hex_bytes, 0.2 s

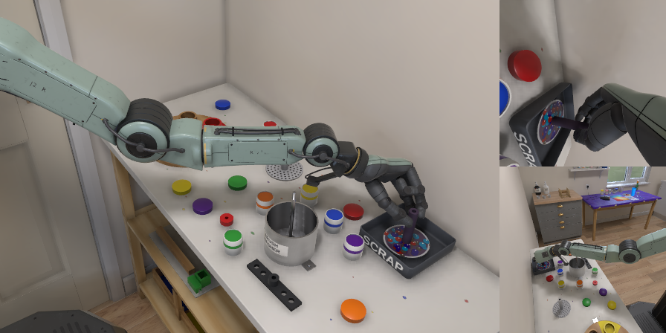R 356 711 753, 55 62 -56, 73 -2 69, 12, tips 20 40 148, 31 72 150, 8 70 150, -14 52 67. Base. Camera 796, 1 61 79, 100 -2 0

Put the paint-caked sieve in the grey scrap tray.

8117FA816800800800FEA7FA78B81A80F84A81380283D80F800800800800800800
